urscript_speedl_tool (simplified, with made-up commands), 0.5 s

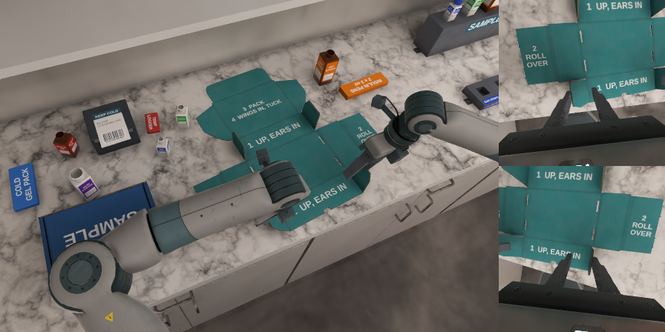R 325 801 474, -22 97 4, 86 17 48, 50. L 107 813 351, 8 97 21, 86 -17 48, 50. Base. Camera 872, 5 86 51, 100 -5 0

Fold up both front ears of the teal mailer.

right: speedl(in_tool([-0.009, -0.053, 0.058, 0.12, 0.00, 0.02]), a=5)
right: rq_move(156)
left: speedl(in_tool([0.005, 0.070, -0.024, 0.00, 0.00, 0.00]), a=5)
left: rq_move(155)
set_base([0.000, 0.000, 0.000])
